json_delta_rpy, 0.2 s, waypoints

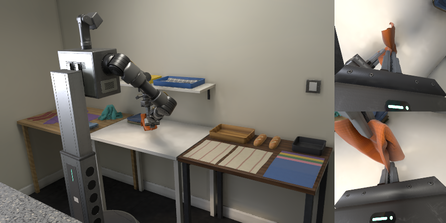R 529 -31 876, 51 57 -64, 75 -67 0, 2. L 547 9 961, 0 0 -100, 100 8 0, 4. Base. Camera -1066 -1552 1645, 73 62 -29, 63 -77 -6

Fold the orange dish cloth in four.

{"right": {"position": {"x": -14.5, "y": -2.4, "z": -2.4}, "rotation": {"roll": 0.0, "pitch": -0.1, "yaw": 0.0}, "grip": 0.00}, "left": {"position": {"x": -0.9, "y": -0.3, "z": -9.3}, "rotation": {"roll": 0.2, "pitch": -0.7, "yaw": 0.0}, "grip": 0.06}}
